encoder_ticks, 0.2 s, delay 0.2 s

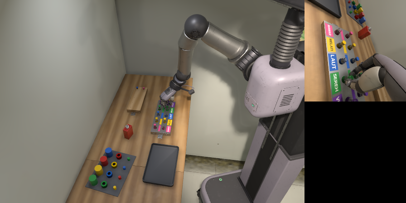R joints 131 6 -27 129 -48 45 15, 403 -272 45, 2 -8 -100, 96 26 0, 2, tips 13 28 104, 13 47 106, 6 37 57, -8 35 50. Torso joints 817. Base. Camera 611 619 889, -11 -74 -66, -98 20 -6
3533,2118,1741,3513,1497,2560,2220,2,13,28,104,13,47,106,6,37,57,-8,35,50,817,0,0,2048

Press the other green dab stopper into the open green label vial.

3530,2118,1743,3510,1500,2560,2219,3,13,26,104,14,49,106,6,37,56,-8,35,50,817,0,0,2048
